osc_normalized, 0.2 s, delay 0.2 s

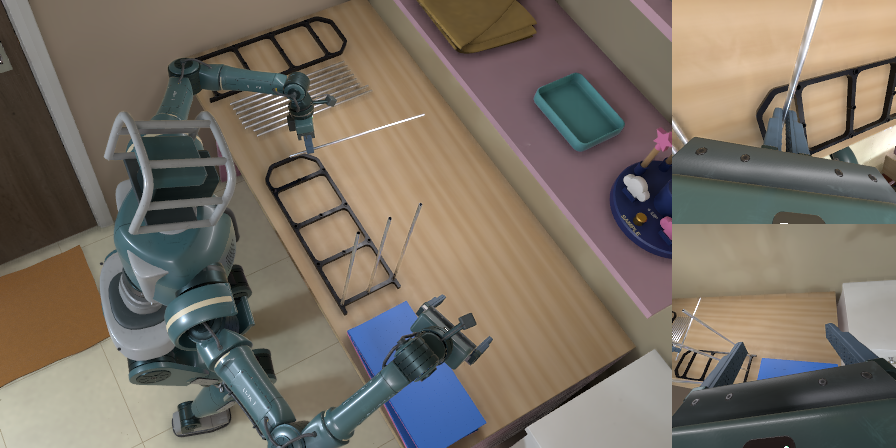R 513 -413 446, 74 36 -57, 44 -90 0, 110. L 452 311 74, 12 -32 -94, -24 -93 28, 7. Base. Camera 8 -785 1728, 23 44 -87, 94 -32 8

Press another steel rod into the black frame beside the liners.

[0.000, 0.000, 0.000, 0.000, 0.000, 0.000, -1.00, 0.082, -0.303, 0.086, -0.203, -0.227, -0.224, 1.00, 0.000, 0.000, 0.000]
